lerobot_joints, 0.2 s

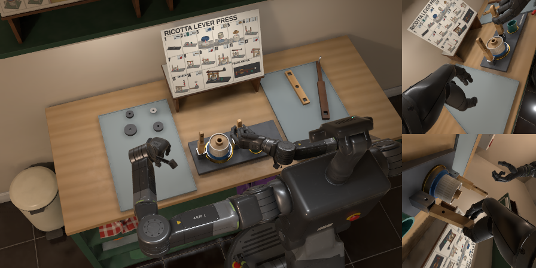R joints 37 18 -81 114 -29 -53 -14, 425 94 173, 97 -2 -22, 2 100 -2, 18, tips 13 30 124, 24 62 125, 5 63 125, -10 43 56, -22 42 51. L joints 28 95 -39 105 114 -47 -39, 382 432 213, 0 0 -100, -76 65 0, 39, tips 15 -20 124, 24 -73 125, 6 -74 126, -10 -40 66, -22 -39 59. Torso joints 368. Base. Camera -404 583 1708, 48 -19 -86, -35 -94 1
{"right_j1.pos": 37.3, "right_j2.pos": 18.4, "right_j3.pos": -80.6, "right_j4.pos": 113.6, "right_j5.pos": -28.6, "right_j6.pos": -53.5, "right_j7.pos": -13.6, "right_grip.pos": 18, "right_thumb_x.pos": 12.9, "right_thumb_y.pos": 30.3, "right_thumb_z.pos": 123.9, "right_index_x.pos": 24.3, "right_index_y.pos": 62.4, "right_index_z.pos": 125.1, "right_middle_x.pos": 5.1, "right_middle_y.pos": 63.5, "right_middle_z.pos": 125.3, "right_ring_x.pos": -10.0, "right_ring_y.pos": 43.3, "right_ring_z.pos": 55.9, "right_little_x.pos": -22.0, "right_little_y.pos": 41.7, "right_little_z.pos": 50.6, "left_j1.pos": 28.2, "left_j2.pos": 94.9, "left_j3.pos": -39.1, "left_j4.pos": 105.0, "left_j5.pos": 113.9, "left_j6.pos": -46.7, "left_j7.pos": -39.1, "left_grip.pos": 40, "left_thumb_x.pos": 14.5, "left_thumb_y.pos": -19.9, "left_thumb_z.pos": 124.4, "left_index_x.pos": 23.7, "left_index_y.pos": -73.5, "left_index_z.pos": 125.3, "left_middle_x.pos": 5.8, "left_middle_y.pos": -73.9, "left_middle_z.pos": 125.6, "left_ring_x.pos": -9.9, "left_ring_y.pos": -40.4, "left_ring_z.pos": 65.8, "left_little_x.pos": -21.6, "left_little_y.pos": -38.9, "left_little_z.pos": 59.3, "t1.pos": 367.9, "forward.pos": 0.0, "left.pos": 0.0, "turn_left.pos": 0.0}

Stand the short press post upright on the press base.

{"right_j1.pos": 36.9, "right_j2.pos": 18.3, "right_j3.pos": -80.4, "right_j4.pos": 113.1, "right_j5.pos": -29.0, "right_j6.pos": -53.0, "right_j7.pos": -13.0, "right_grip.pos": 3, "right_thumb_x.pos": 15.6, "right_thumb_y.pos": 62.7, "right_thumb_z.pos": 110.0, "right_index_x.pos": 20.6, "right_index_y.pos": 45.5, "right_index_z.pos": 119.0, "right_middle_x.pos": 5.3, "right_middle_y.pos": 46.5, "right_middle_z.pos": 117.9, "right_ring_x.pos": -10.1, "right_ring_y.pos": 43.5, "right_ring_z.pos": 55.8, "right_little_x.pos": -21.6, "right_little_y.pos": 41.8, "right_little_z.pos": 50.5, "left_j1.pos": 28.2, "left_j2.pos": 94.9, "left_j3.pos": -39.1, "left_j4.pos": 105.0, "left_j5.pos": 113.8, "left_j6.pos": -46.7, "left_j7.pos": -39.0, "left_grip.pos": 40, "left_thumb_x.pos": 14.4, "left_thumb_y.pos": -20.0, "left_thumb_z.pos": 124.4, "left_index_x.pos": 23.7, "left_index_y.pos": -72.7, "left_index_z.pos": 125.3, "left_middle_x.pos": 5.8, "left_middle_y.pos": -73.2, "left_middle_z.pos": 125.6, "left_ring_x.pos": -10.0, "left_ring_y.pos": -40.3, "left_ring_z.pos": 65.4, "left_little_x.pos": -21.4, "left_little_y.pos": -38.9, "left_little_z.pos": 59.4, "t1.pos": 367.9, "forward.pos": 0.0, "left.pos": 0.1, "turn_left.pos": 0.0}
